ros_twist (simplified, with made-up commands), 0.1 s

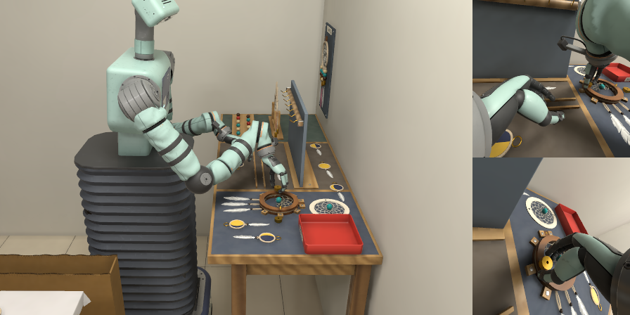R 484 -129 38, 0 0 -100, 59 -81 0, 30, tips 13 18 104, 20 60 106, 5 61 105. L 368 16 75, 18 -72 -67, -97 -24 0, 15, tips 13 -20 104, 13 -58 105, 5 -36 62. Base. Camera 345 -1509 798, 0 91 -42, 100 0 0

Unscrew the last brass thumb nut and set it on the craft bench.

right_twist: {linear: {x: 0.000, y: 0.000, z: 0.000}, angular: {x: 0.00, y: 0.00, z: 0.00}}
right_gripper: {position: 0.030}
right_thumb: {thumb_x: 0.000, thumb_y: 0.000, thumb_z: 0.000}
right_index: {index_x: 0.000, index_y: 0.000, index_z: 0.000}
right_middle: {middle_x: 0.000, middle_y: 0.000, middle_z: 0.000}
left_twist: {linear: {x: 0.000, y: 0.000, z: 0.000}, angular: {x: 0.00, y: 0.00, z: 0.00}}
left_gripper: {position: 0.015}
left_thumb: {thumb_x: 0.000, thumb_y: 0.000, thumb_z: 0.000}
left_index: {index_x: 0.000, index_y: 0.000, index_z: 0.000}
left_middle: {middle_x: 0.000, middle_y: 0.000, middle_z: 0.000}
cmd_vel: {linear: {x: 0.000, y: 0.000}, angular: {z: 0.00}}
